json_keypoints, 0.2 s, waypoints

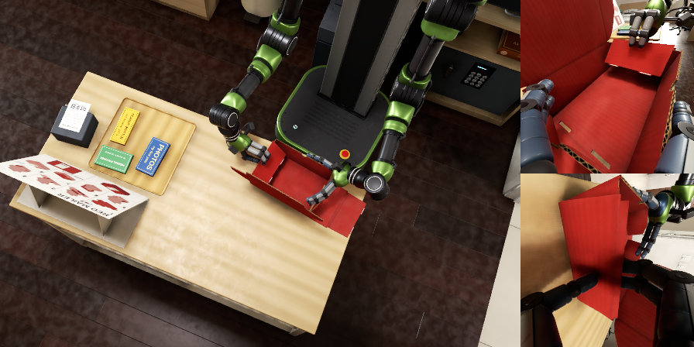R 571 -70 829, 3 88 -47, -10 47 87, 24, tips 0 -20 125, 12 22 132, -12 19 132. L 545 96 832, 55 -76 -34, -83 -53 -17, 126, tips 0 97 132, 12 -80 143, -12 -82 141. Base. Camera 1128 228 2548, -28 -16 -95, -52 85 1
{"right": {"points": [567.8, -175.4, 885.9, 573.5, -80.1, 810.0, 569.1, -59.4, 848.2], "thumb": [0.0, -20.2, 125.2], "index": [11.5, 21.8, 131.5], "middle": [-11.5, 19.4, 132.0]}, "left": {"points": [479.0, 187.8, 872.9, 484.6, 57.9, 819.8, 606.1, 135.0, 844.6], "thumb": [0.0, 97.2, 131.8], "index": [11.5, -80.1, 142.7], "middle": [-11.5, -81.8, 141.4]}, "base": [0.0, 0.0, 0.000]}

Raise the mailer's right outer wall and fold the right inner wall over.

{"right": {"points": [568.0, -175.5, 881.5, 572.5, -76.1, 813.0, 569.6, -62.7, 838.1], "thumb": [0.0, -18.0, 125.2], "index": [11.5, 11.9, 127.3], "middle": [-11.5, 8.5, 127.0]}, "left": {"points": [481.2, 191.2, 873.7, 486.6, 61.2, 820.8, 608.2, 138.2, 845.7], "thumb": [0.0, 96.2, 132.2], "index": [11.5, -79.8, 142.8], "middle": [-11.5, -81.1, 141.5]}, "base": [0.0, -0.1, 0.000]}
